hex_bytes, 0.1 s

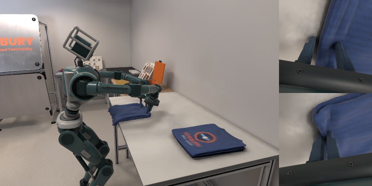R 64 554 1340, -33 94 3, -91 -30 -28, 7. L 31 562 1486, -8 99 -14, -95 -12 -27, 40. Base. Camera 581, 0 28 96, 100 1 0

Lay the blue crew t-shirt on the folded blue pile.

800800800800800800F5F800800800800800800AAB800800800
